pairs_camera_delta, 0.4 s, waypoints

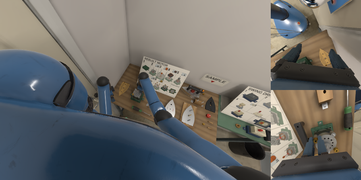R 59 8 891, 0 46 89, -49 78 -40, 16. L -208 49 813, 0 45 89, -47 -79 40, 94. Base. Camera 903, 0 -46 -89

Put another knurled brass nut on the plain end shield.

R: position x=+0 y=-1 z=+3 rotation rx=+0.1 ry=+24.9 rz=+49.4 grip=-6 | L: position x=+0 y=+0 z=+0 rotation rx=+0.0 ry=-0.4 rz=-0.8 | base forward=+0 left=+0 turn_left=+0.0
